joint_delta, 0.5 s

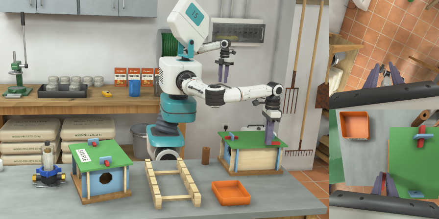R joints 111 84 -107 100 -88 94 22, 394 -490 989, 0 -1 -100, 12 99 -1, 13. L joints 117 66 -96 101 105 -106 71, 420 361 1108, 0 -1 -100, 57 -82 1, 36. Torso joints 390. Base. Camera -338 -1986 1592, 14 95 -28, 99 -14 4

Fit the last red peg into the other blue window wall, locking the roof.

R529418481620550485629487
